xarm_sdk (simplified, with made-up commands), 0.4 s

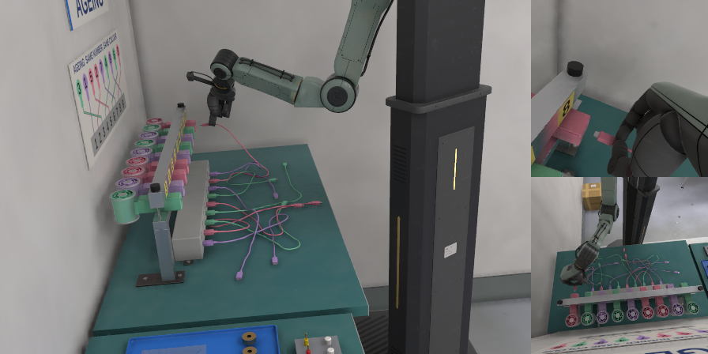R 551 301 169, 14 21 -97, 82 -58 -1, 0, tips 22 47 129, 25 65 131, 8 54 77, -13 51 68. Base. Camera -1086 1090 713, 80 -47 -38, -53 -84 -7
arm.set_servo_cartesian([551.0, 301.2, 168.7, -179.3, -14.5, 54.5])
arm.set_gripper_position(0)
arm.move_thumb(22.5, 46.6, 128.7)
arm.move_index(24.8, 64.9, 131.2)
arm.move_middle(8.0, 54.1, 76.7)
arm.move_ring(-13.5, 51.0, 68.4)
base.move(0.0, 0.0, 0.0)

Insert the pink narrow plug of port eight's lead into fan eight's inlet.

arm.set_servo_cartesian([551.1, 300.7, 170.7, -171.6, -14.6, 54.5])
arm.move_thumb(22.9, 50.6, 126.7)
arm.move_index(25.5, 60.6, 129.2)
arm.move_middle(8.0, 54.2, 76.9)
arm.move_ring(-13.5, 50.9, 68.5)
